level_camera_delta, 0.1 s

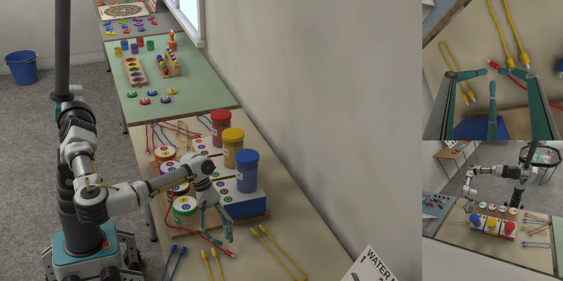R 12 1176 1208, 34 90 -28, -69 44 57, 28, tips 0 -21 199, 18 10 199, -18 10 199. Base. Camera 1224, -2 54 84, 100 3 0

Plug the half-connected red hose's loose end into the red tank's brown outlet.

R500502500500500500499t500500500i500500500m500500500 B500500500
